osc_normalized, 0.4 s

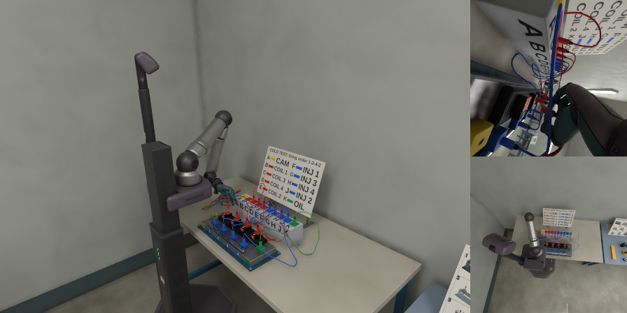R 221 -108 137, -59 -69 -43, 76 -65 0, 1, tips 19 35 105, 18 58 108, 6 45 62, -10 44 55, -22 42 50. Base. Camera -579 -1273 903, 56 76 -32, 79 -61 -4

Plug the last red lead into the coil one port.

[-0.001, -0.001, -0.003, 0.000, 0.000, 0.000, 1.00, -0.004, -0.001, 0.006, 0.004, -0.009, 0.000, 0.000, 0.000, 0.000, 0.000, 0.000, 0.000, 0.000, 0.000, 0.000, 0.000, 0.000, 0.000]
